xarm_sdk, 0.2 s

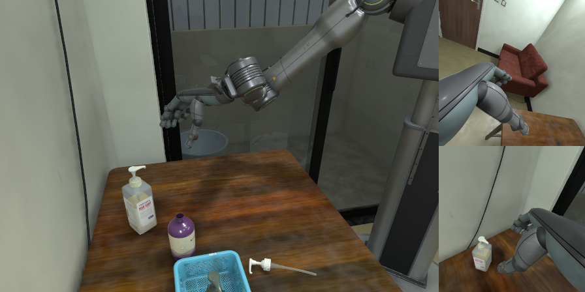R 517 -626 293, 40 -29 -87, -22 -95 21, 93, tips 17 0 148, 25 111 149, 5 111 149, -15 111 145, -33 112 128. L 644 321 329, 71 -47 -52, -51 -85 8, 114, tips 18 13 147, 25 -124 148, 5 -124 149, -15 -125 145, -33 -123 122. Camera 1051 -113 647, -72 -50 -48, -56 83 -2
right.set_servo_cartesian([516.9, -626.1, 292.7, 166.4, -26.4, -7.0])
right.set_gripper_position(690)
right.move_thumb(17.3, 0.3, 148.0)
right.move_index(25.0, 110.6, 149.2)
right.move_middle(4.8, 111.0, 149.2)
right.move_ring(-14.8, 111.1, 144.7)
right.move_little(-32.7, 111.6, 128.0)
left.set_servo_cartesian([643.9, 321.5, 328.8, 171.8, -58.1, -24.0])
left.set_gripper_position(850)
left.move_thumb(17.9, 12.6, 147.0)
left.move_index(25.1, -124.1, 148.4)
left.move_middle(4.8, -124.5, 149.1)
left.move_ring(-14.9, -125.3, 144.6)
left.move_little(-33.4, -122.9, 122.4)

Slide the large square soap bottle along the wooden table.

right.set_servo_cartesian([507.5, -619.6, 295.3, 165.2, -28.6, -6.4])
right.set_gripper_position(693)
right.move_thumb(17.4, 0.4, 148.0)
right.move_index(24.9, 110.1, 149.1)
right.move_ring(-14.9, 111.1, 144.7)
right.move_little(-32.9, 112.8, 127.7)
left.set_servo_cartesian([644.3, 321.3, 328.7, 171.7, -58.2, -24.0])
